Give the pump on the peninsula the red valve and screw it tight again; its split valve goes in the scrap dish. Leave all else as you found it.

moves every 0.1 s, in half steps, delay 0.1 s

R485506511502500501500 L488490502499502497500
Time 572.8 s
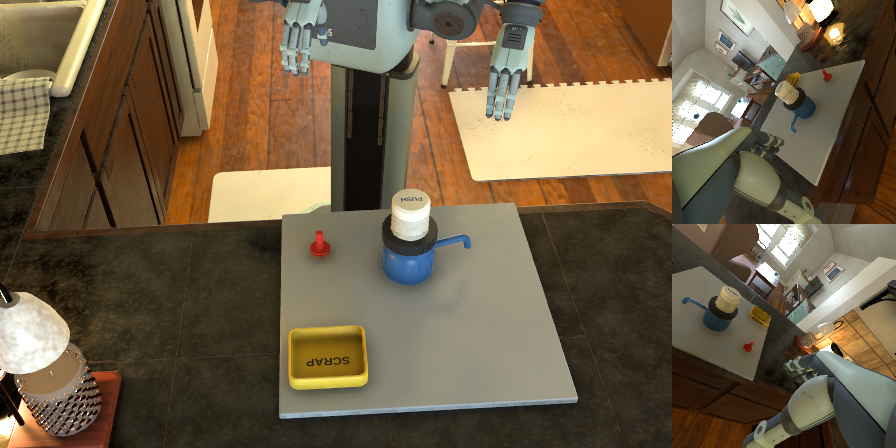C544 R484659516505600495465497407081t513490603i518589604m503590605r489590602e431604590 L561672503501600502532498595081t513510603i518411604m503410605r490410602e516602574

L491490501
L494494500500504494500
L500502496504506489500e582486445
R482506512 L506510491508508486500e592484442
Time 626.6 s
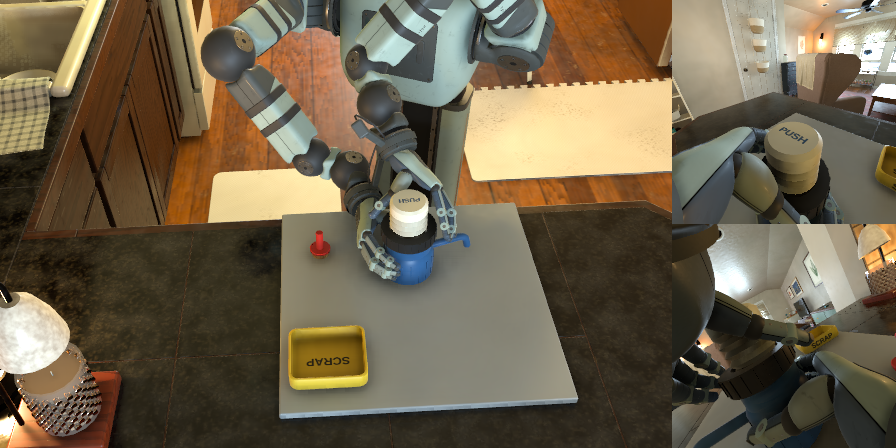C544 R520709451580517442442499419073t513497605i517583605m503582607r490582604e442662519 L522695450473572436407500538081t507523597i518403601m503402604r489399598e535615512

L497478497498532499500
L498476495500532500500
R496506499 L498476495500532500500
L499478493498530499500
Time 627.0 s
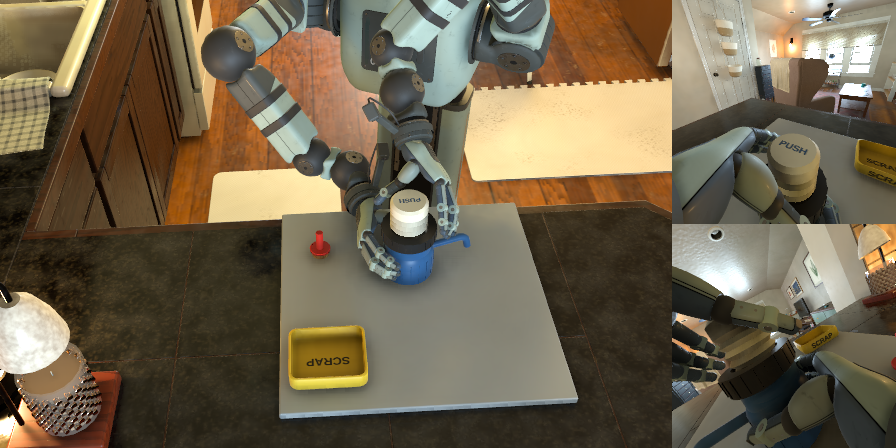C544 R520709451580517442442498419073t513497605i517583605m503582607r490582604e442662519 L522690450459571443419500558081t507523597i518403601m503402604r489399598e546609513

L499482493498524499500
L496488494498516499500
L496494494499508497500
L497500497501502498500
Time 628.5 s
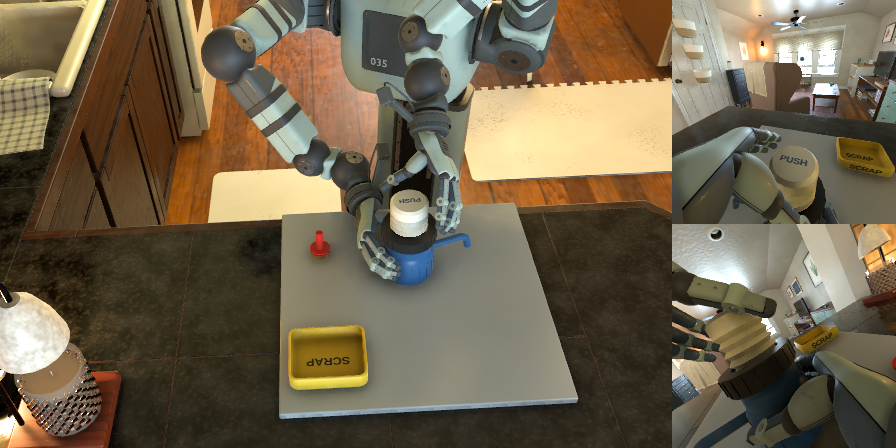C544 R520709451580517442442499419073t513497605i517583605m503582607r490582604e442662519 L522685450449571452432500573081t507523597i518403601m503402604r489399598e558606513

Lt501491504i500516505m500522503
Lt502482507i500522505m500522502
Lt504475507i500516503m500522500
Lt504472506i500515501m500517499
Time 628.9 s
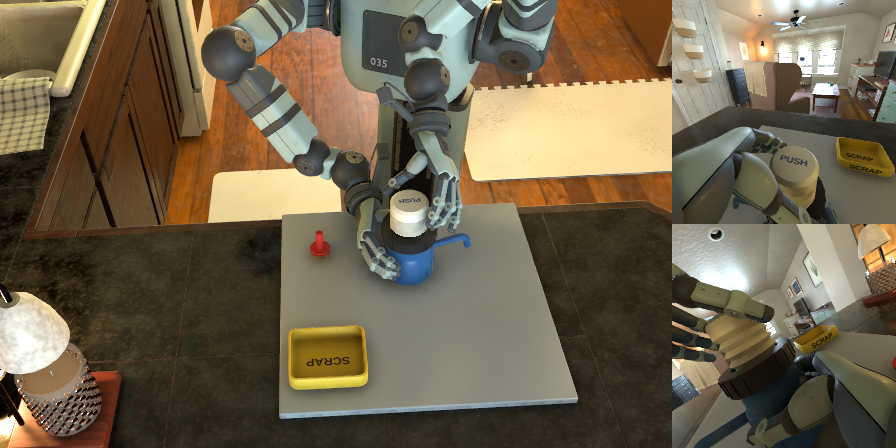C544 R520709451580517442442499419073t513497605i517583605m503582607r490582604e442662519 L522685450449571452432500573076t508511602i518423606m503424607r489399598e558606513

Lt504477503i500510500
Lt503481500i500506499m500508499
Lt503481499i500505499m500512497
Lt503478498i499507499
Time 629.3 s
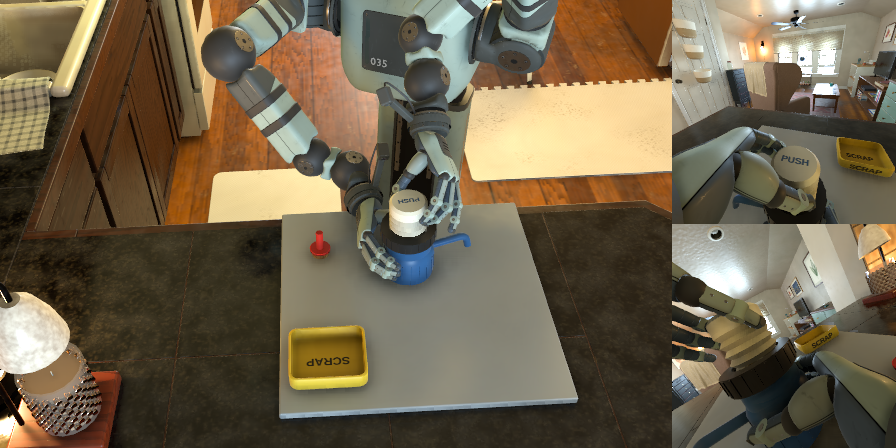C544 R520709451580517442442499419073t513497605i517583605m503582607r490582604e442662519 L522685450449571452432500573051t512495606i518431607m503432607r489399598e558606513

Lt504473497i499507499
Lt504468495
Lt503468495i500508499
hold
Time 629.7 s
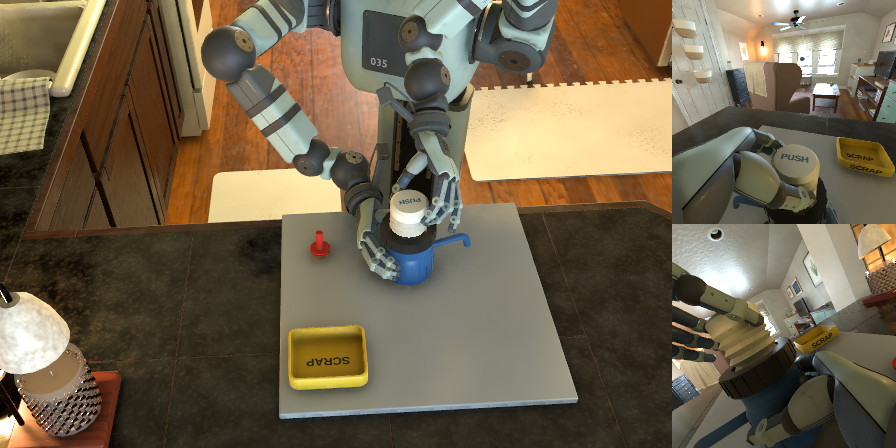C544 R520709451580517442442499419073t513497605i517583605m503582607r490582604e442662519 L522685450449571452432500573049t515492606i517429606m502431606r489399598e558606513

hold
L495500496
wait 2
Rt499528501i499487502r500496500 L495494496
L495484496
L497468497499500502500e587490502
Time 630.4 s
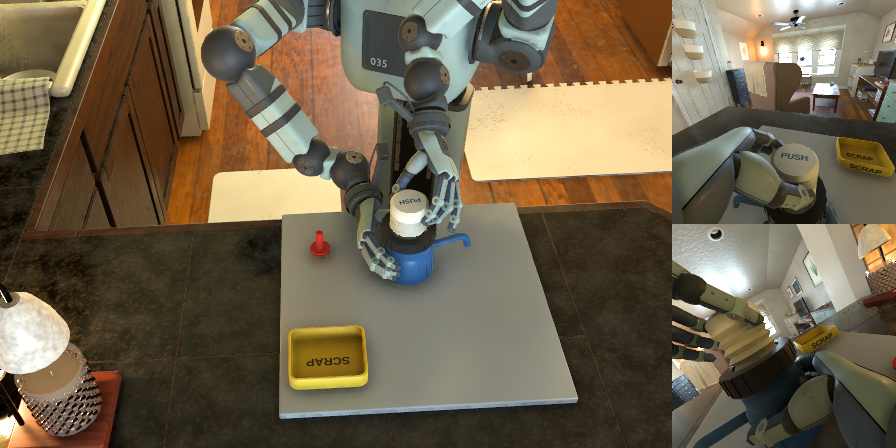C544 R520709451580517442442499419073t513497605i517583605m503582607r490582604e442662519 L522685450449571452432500573049t515491606i518428606m502430606r489399598e558605513

L500456496499502502500e608494494
L510458480500508500500e634508478
Rt499528501r501494501 L524466462500514500500e653522473
L536482448500522500500e674540474
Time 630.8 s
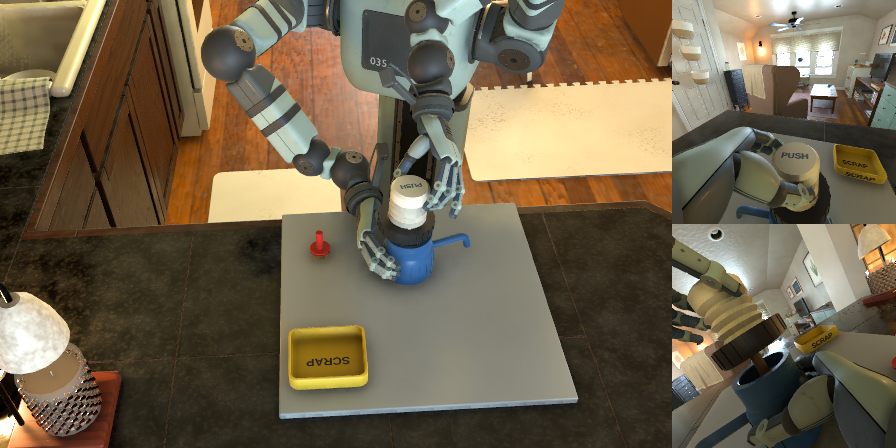C544 R520709451580517442442499419073t512497605i517583605m503582607r489582603e442662519 L523677449447570453434500575048t516490606i518428606m502431606r489399598e568605512

L542494439500530500500e690562477
L546502434500534500500e700594474
L548506433499536497500e692616482
L548510433499536497500
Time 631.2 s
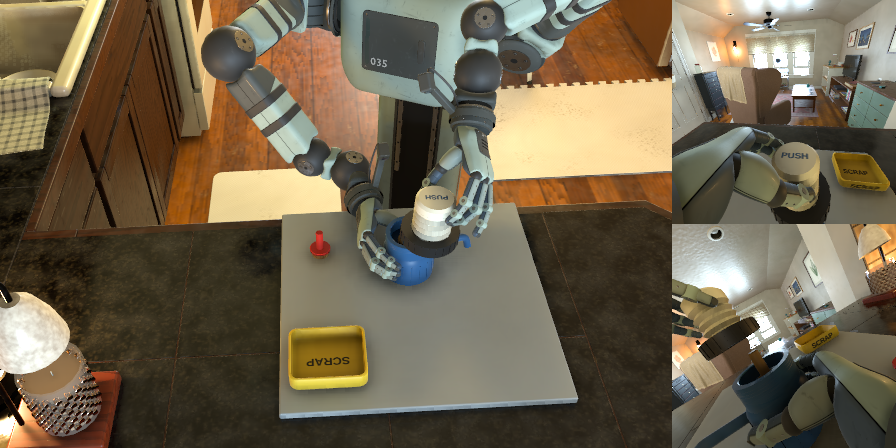C544 R520709451580517442442499419073t512497605i517583605m503582607r489582604e442662519 L532675438438570465450499587048t516490606i518428606m502431606r489399598e594615504

L544516438498534499500
L538530448498528499500
L530550458498520499500
L516574472
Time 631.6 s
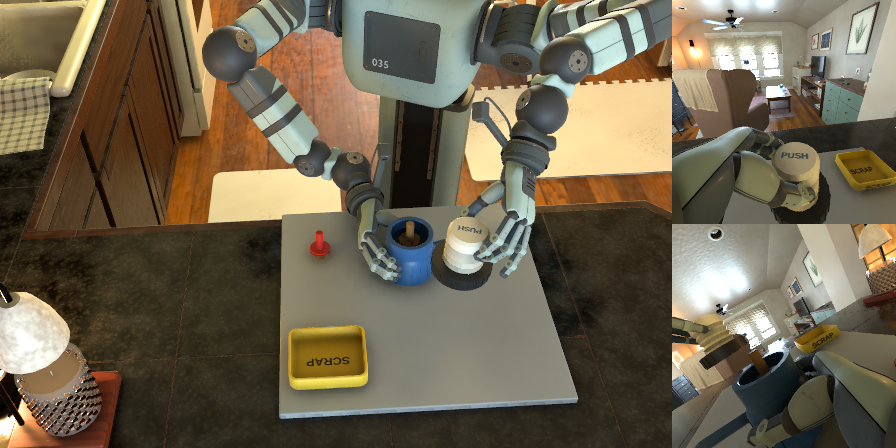C544 R520709450580517442442499419073t512497605i517583605m503582607r489582604e442661520 L542680425432570481473500596048t516490606i518428606m502431606r489399598e613631500

L504586484
L499574491500500500500
L499554493
L498538495
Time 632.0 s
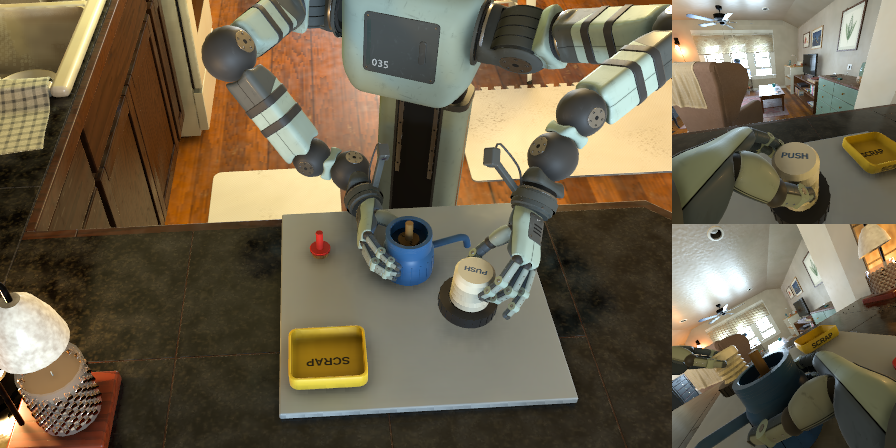C544 R520709451580517442442499419073t512497605i517583605m503582607r489582604e441661520 L545696422431570484478500597048t516490606i518428606m502431606r489399598e616640497

Rt501528501i499486502r501495500 L497528497
L497518497
L498512495
hold
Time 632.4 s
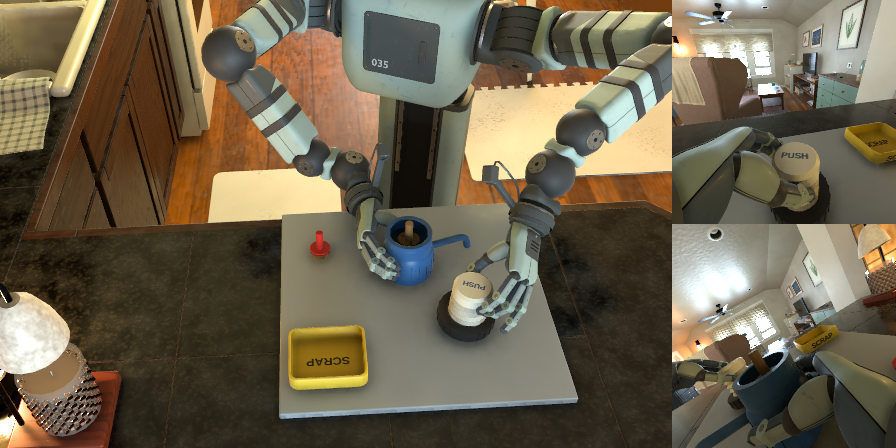C544 R520709451580517442441499419073t512497605i517583605m503582607r490582603e441661520 L545703422430570484478500597048t516490606i518428606m502431606r489399598e616643495

hold
hold
Lt495509500i500496501m500487500
Lt494521496i500485498m499478499
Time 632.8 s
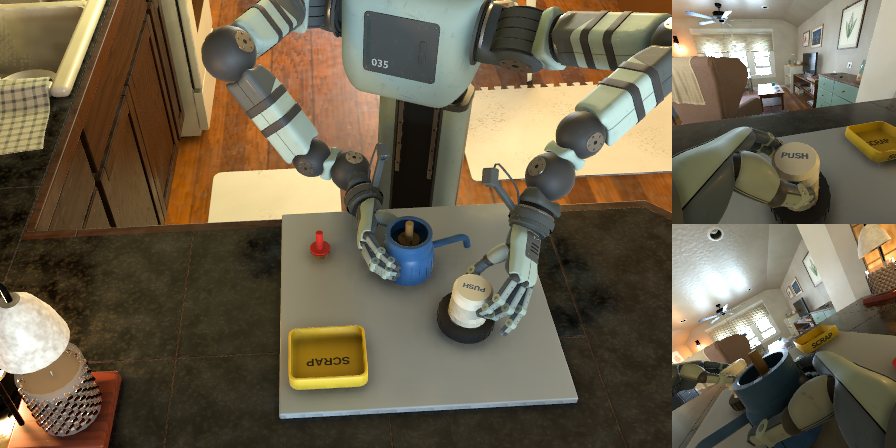C544 R520709451580517442441499419073t512497605i518583605m503582607r490582603e441661520 L545703422430570484478500597049t516490606i518428606m502431606r489399598e616643495

Lt494529492i501479495m500478499
L495502496t496527490i501480494m500478496
Lt497516493i500490497m501487497
Lt498507497i500496499m501494498
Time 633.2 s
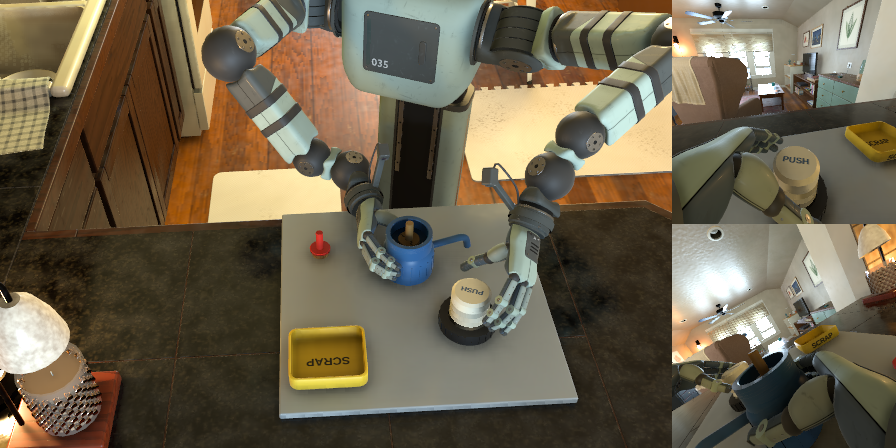C544 R520709451580517442441499419073t512497605i518583605m503582607r490582603e441661520 L545703422430570484478500597081t509519599i519405602m502404604r489399598e616643495

Li500499500m501500500
hold
hold
Rt501528501i498486502r500494501 L506468496503506488500
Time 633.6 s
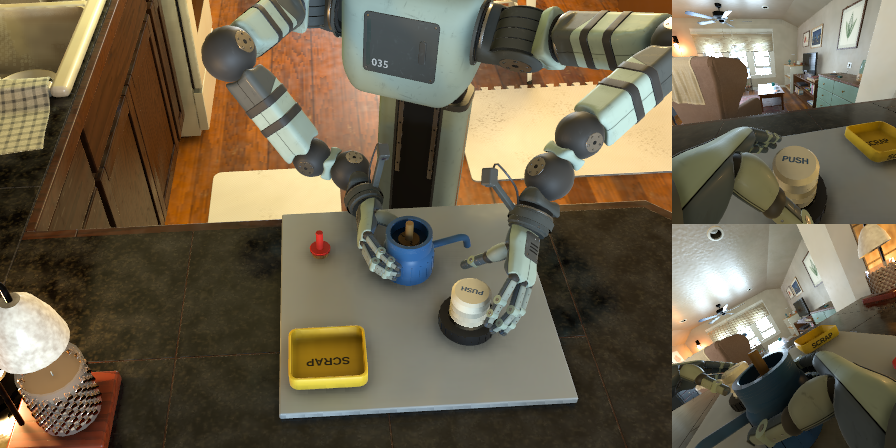C544 R520709451580517442441499419073t512497605i518583605m503582607r490582603e441661520 L545703422430570484478500597081t508520599i518404601m503401604r489399598e616643495

L516434498503514477500
L519418501504518474500
L516428502505516476500
L507454499501508486500
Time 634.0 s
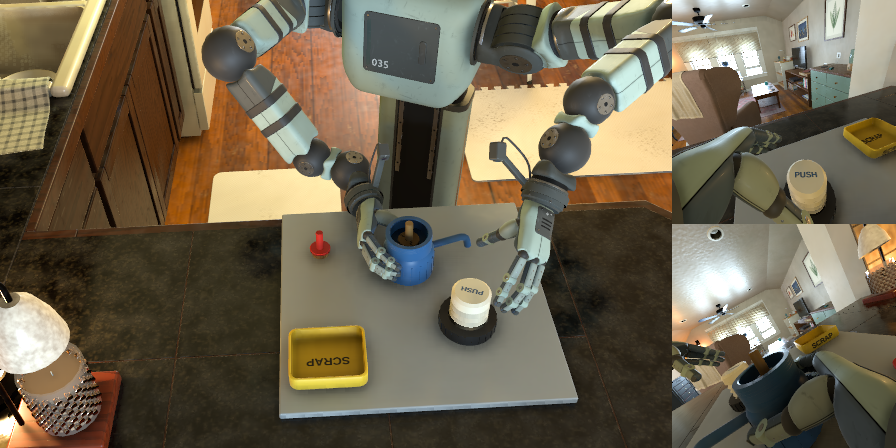C544 R520709451580517442441499419073t513497605i517583605m503582607r489582604e441661520 L549691423440580493488500599081t508521599i518404601m503402604r489399598e615636498

L501484496500502494500
hold
L499500493
hold
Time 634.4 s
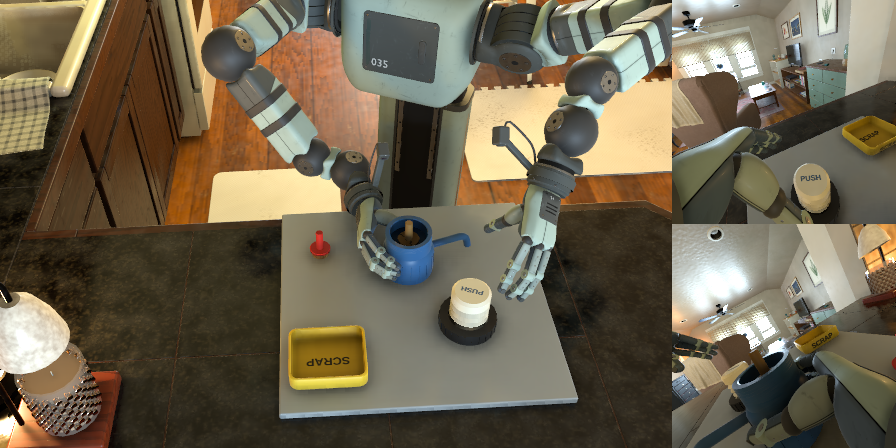C544 R520709451580517442442499419073t513497605i517583605m503582607r489582604e441661520 L550687424443582495491500600081t508521598i518404601m503402604r489399598e614633500

Lt501500500i500501501r500501500
Lt502497502i501503502m501503501r500520505
Lt503493503i501505502m502506501r501553495
Lt504491504i501506502m502508501r503564469
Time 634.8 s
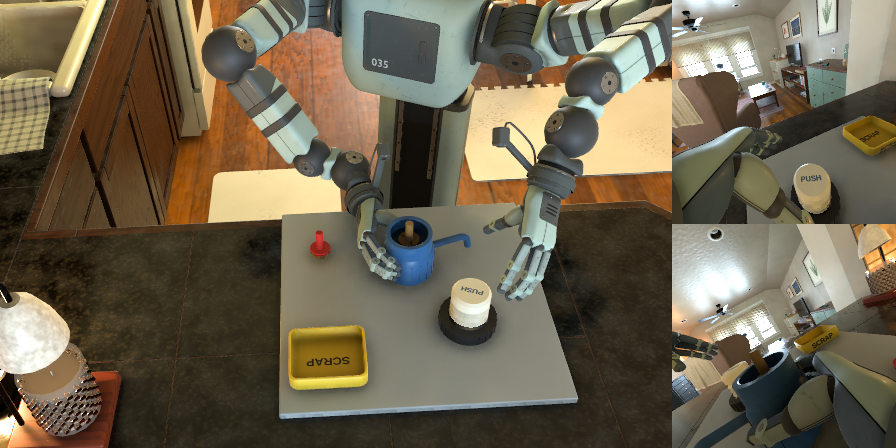C544 R520709451580517442441499419073t513497605i517583605m503582607r489582604e441661520 L550687423443582495491500600081t509519599i519406602m504403604r489410601e614633500

Lt503492504r503544457
Lt502495502r502517466
hold
Lr500501494
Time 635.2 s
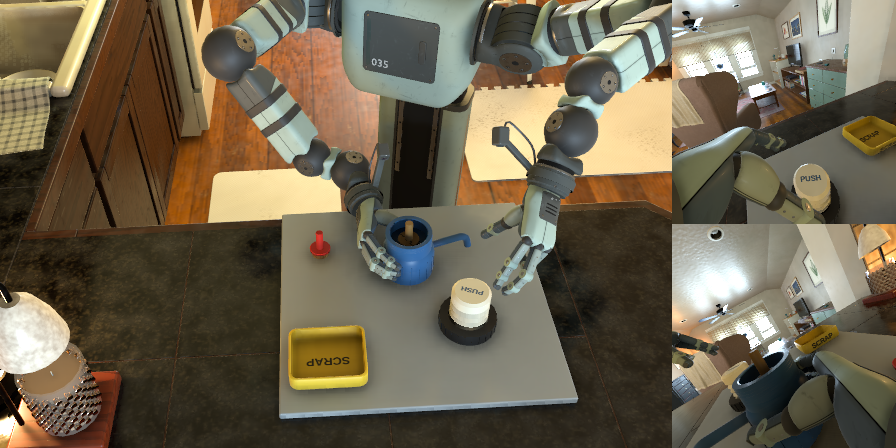C544 R520709451580517442442499419073t513497605i517583605m503582607r489582604e441661520 L549687424443582495491500600081t513511603i519414605m505410605r491466561e614633500

L495500496501500498500t500496501i501500500m500503500r500500495
L484500507499504493500t500493501i501503500m500506500
L473496519497508486500t500490501i500507500m500509500
L460492531498514478500t500489501i500508499m500510500e516500515
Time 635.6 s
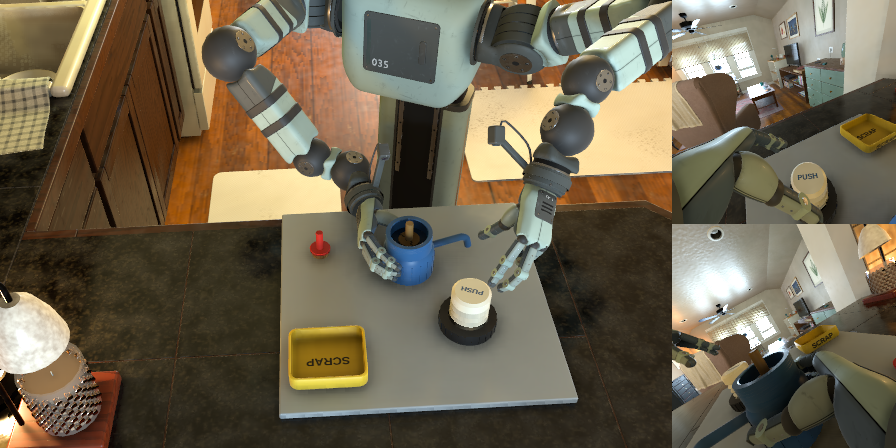C544 R520709451580517442441499419073t513497605i517583605m503582607r489582604e441661520 L548687425446584496493501600078t513507604i520418606m505414605r491466555e613632500

L448492539498518473500m500511501
Rt499528501r502495500 L444494542497518471500t500495499i500506499m500511500
L445492545497518471500t500496498i500507500m500511500
L445492545496520473500t500494499i500510500m500511500
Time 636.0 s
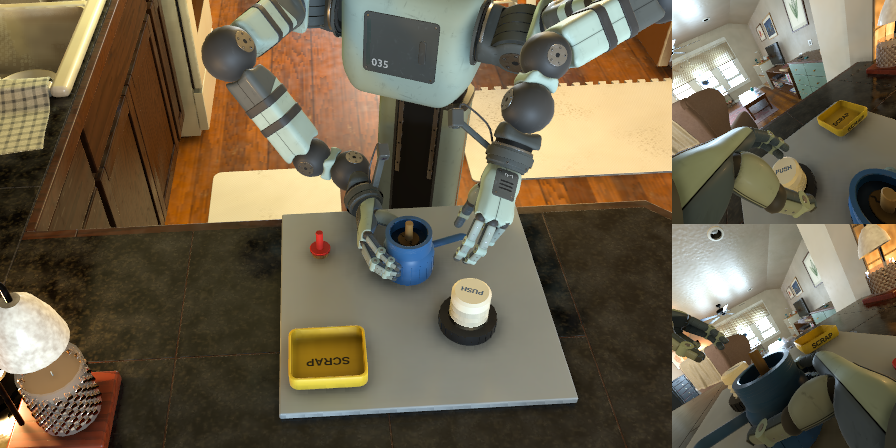C544 R520709451580517442441499419073t513497605i517583605m503582607r489582603e441661520 L538685435462593500507503600057t513496605i520426605m505427605r491466555e604624500

L446494543498520471500t500491500i500511500m500511500
L446494543498518471500t500489500i500510500m500505500
L447494541498518473500t500489500i500505500m500505500
L457496532498514478500t500501500i500501500m500501500
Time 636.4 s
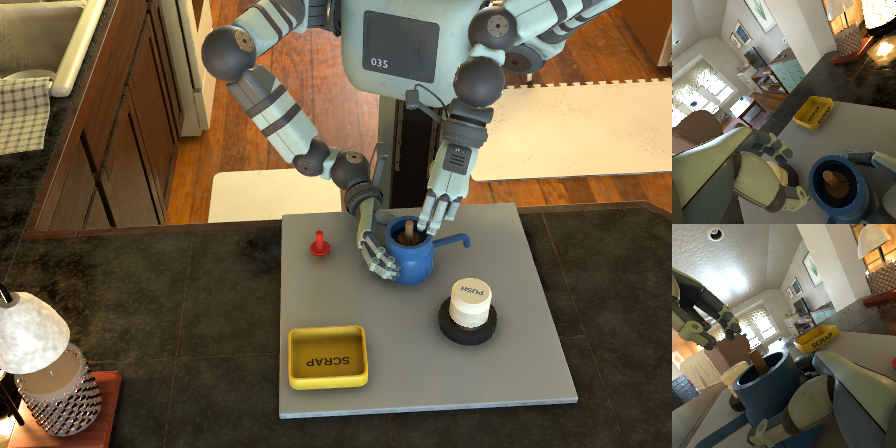C544 R520709451580517442442499419073t512497605i517583605m503582607r490582603e442662519 L527684446482598503523501597035t513486604i520439605m505438605r491466555e590615502

L471496519498510484500t500493499i500505499m500507499r500500499
L484498507t499500500i500502500m500501500r500500501
L494500498t500496500m500501500r500500501
Lt501489498i500505499m500505499r500500499
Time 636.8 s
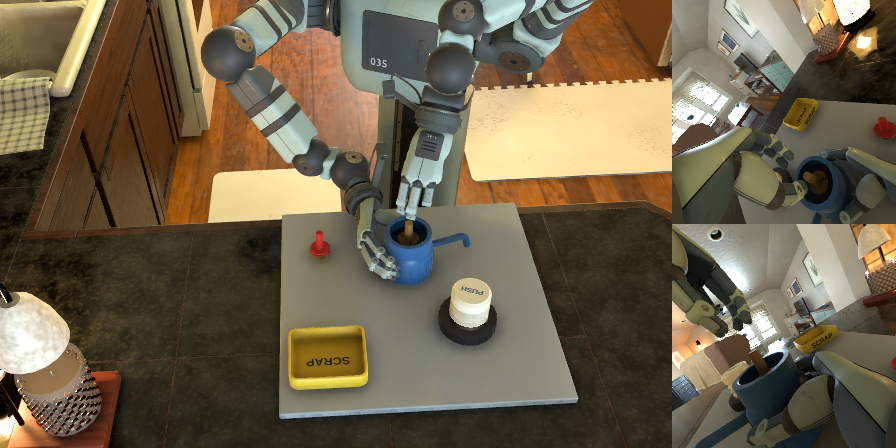C544 R520709451580517442442499419073t512497605i517583605m503582607r490582603e442662519 L522683450492600502529500596027t513482604i520442605m505442605r491466555e581611504

Lt500499500i500499500m500499500r500499500
Lt500501500i500499500m500499500r500499500
Rr501494501 Lr500500501
hold
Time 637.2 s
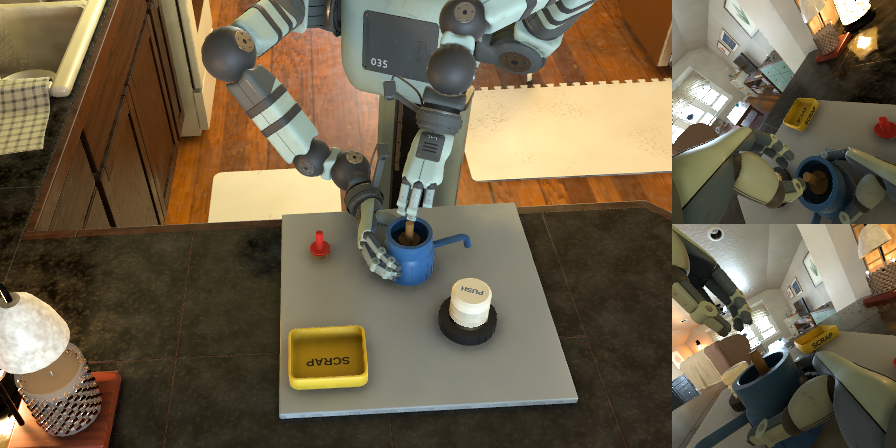C544 R520709451580517442442499419073t512497605i517583605m503582607r490582603e442662519 L522683450491600503529500596025t513479604i520442605m505442605r491466555e581611504

hold
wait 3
L500500494
hold
L498500495
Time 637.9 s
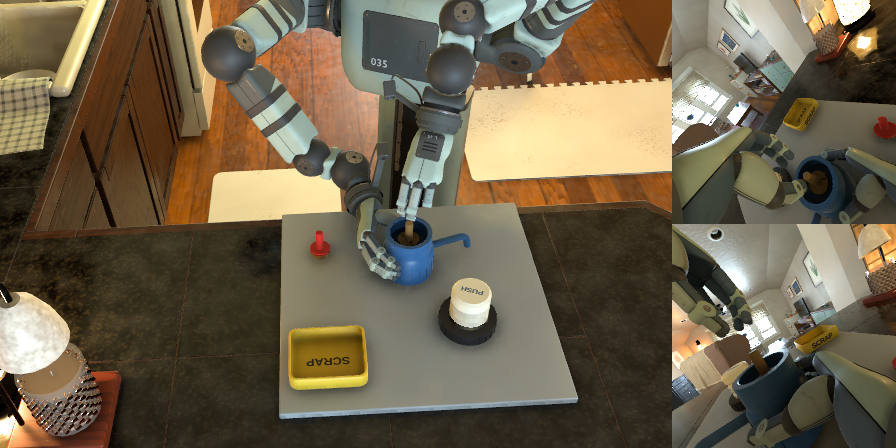C544 R520709451580517442442499419073t512497605i517583605m503582607r490582604e442662519 L522683450491600502529500596026t513480604i520442605m505442605r491466556e581611504

hold
hold
L499510493
L499520491
L500528489501500498500
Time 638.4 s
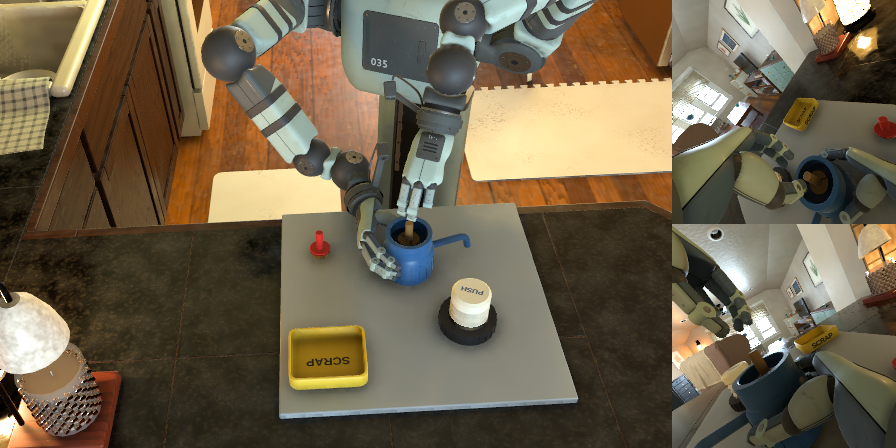C544 R520709451580517442442499419073t512497605i517583605m503582607r490582604e442662519 L522684450491600502529500596026t513480604i520442605m505442605r491466556e581611503

L499530491
L500528494
L500526494
L498524495
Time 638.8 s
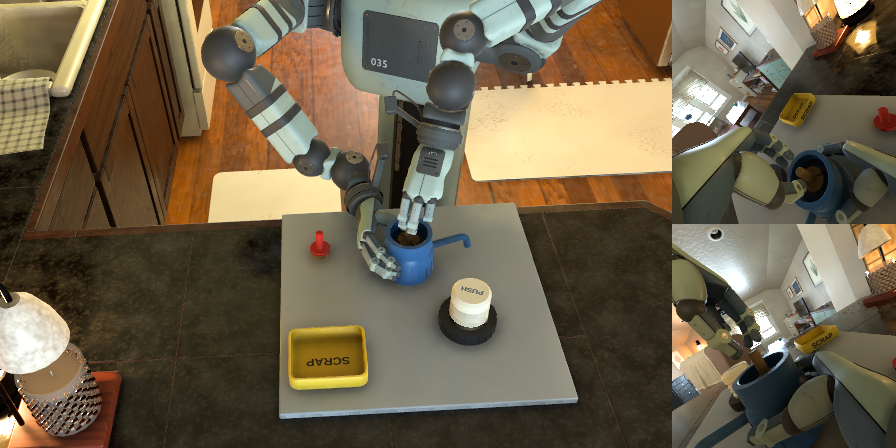C544 R520709451580517442442499419073t512497605i517583605m503582607r490582604e442662519 L522690449492600503529499596026t513480604i520442605m505442605r491466556e581613501

L496522494
L497516497
L498512495
Rt500528501r500495501
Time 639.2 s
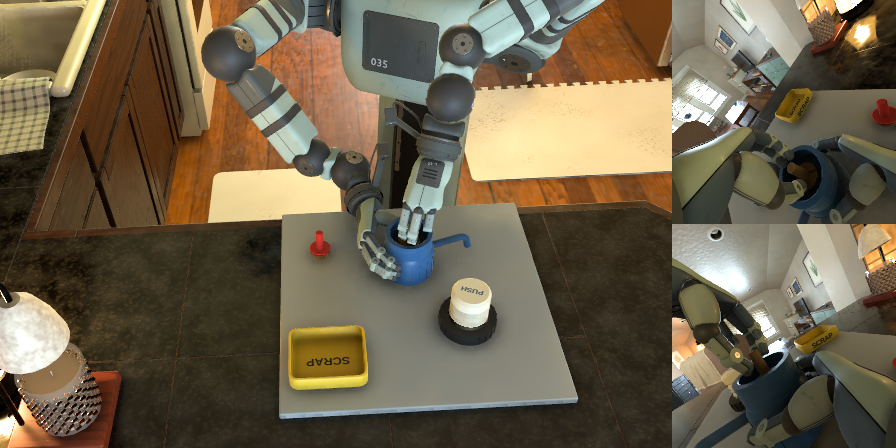C544 R520709451580517442442499419073t512497605i517583605m503582607r490582604e442662519 L522694449492600503529500596026t513480604i520442605m505442605r491466556e580615499

L498502495
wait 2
Lt500497500i500503500m500503500
Lt500496500i500504500m500504500
Li500504500m500504500
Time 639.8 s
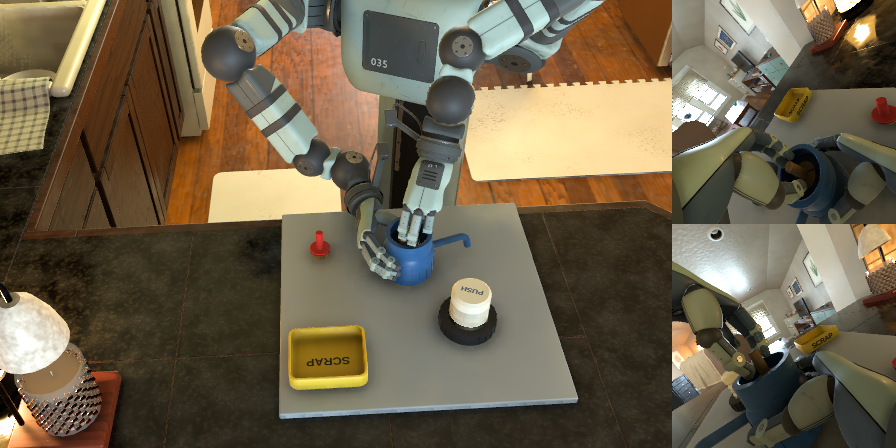C544 R520709451580517442442499419073t512497605i517583605m503582607r489582604e442662519 L523695449492600503529500596025t513480604i520442605m505442605r491466556e580615499

Lt500496500i500504500m500504500
Li500504500m500504500
Lt500497500i500504500m500504500
Lt500497500i500504500m500504500
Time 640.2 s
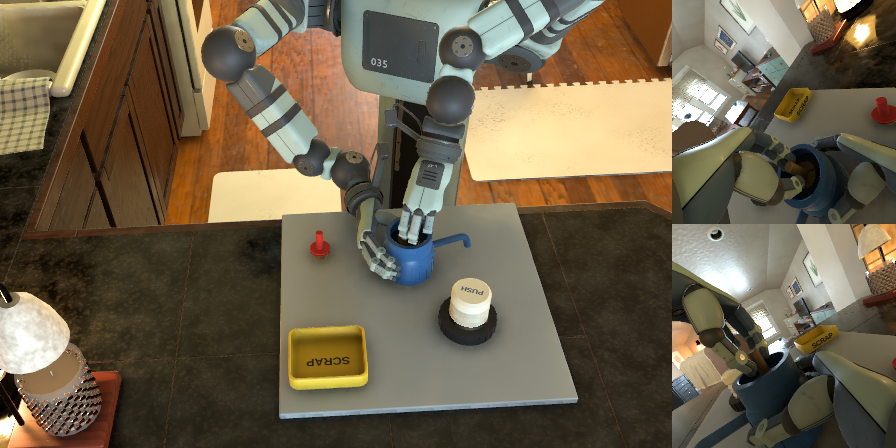C544 R520709451580517442442499419073t512497605i517583605m503582607r489582604e442662519 L523695449492600503529500596015t513475604i520447605m505447605r491466556e580615499

Lt500497500i500505500m500505500
Lt500497500i500505500m500505500
Lt500501500i500505500m500505500
Li500500499m500505500
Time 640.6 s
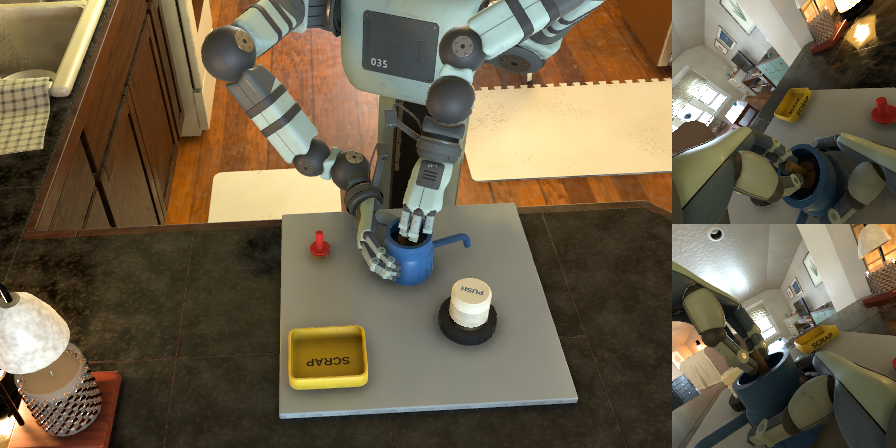C544 R520709451580517442442499419073t512497605i517583605m503582607r489582604e442662519 L523695449492600503529500596008t513473604i520452606m505453605r491466556e580615499

Lt500497499i499503499m500500499
Lt501490498i499505498m500502498r500500498
Lt501487497i499508498m500503498
Lr500500497
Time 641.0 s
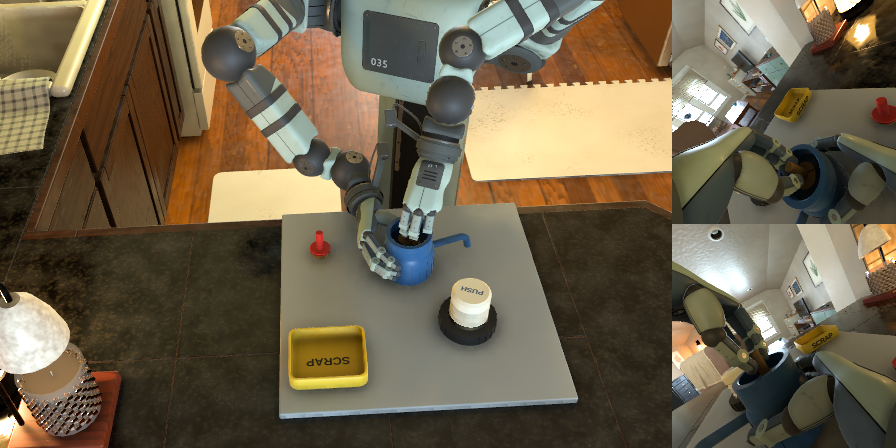C544 R520709451580517442442499419073t512497605i517583605m503582607r489582604e442662519 L523695449492600503529500596006t513472604i520452606m505456604r491466555e580615498

Lt501492498i498507498m500501500
Lt501495498r500500498
Lr500500498
Lt501494498m500499500r500500498
Lr500500498
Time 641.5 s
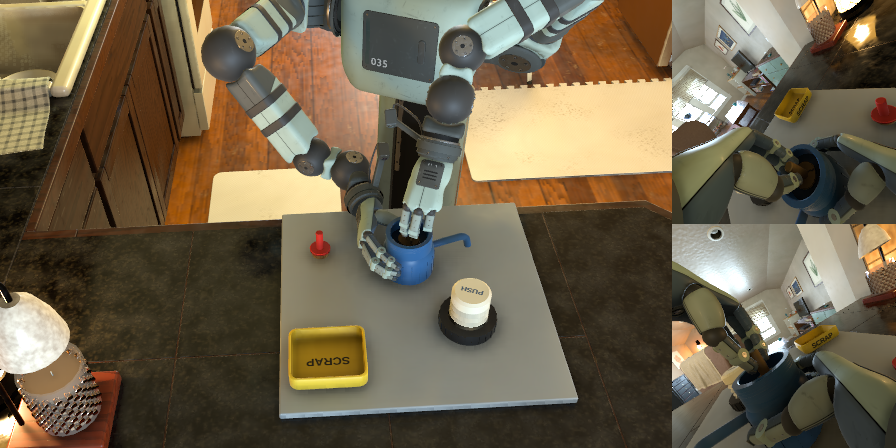C544 R520709451580517442442499419073t513497605i517583605m503582607r489582604e442662519 L523695449492600503529500596004t512472604i520453606m505458603r491466551e580615498

hold
Lr500499498
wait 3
Lr500499499
hold
hold
L498496495
L498488495
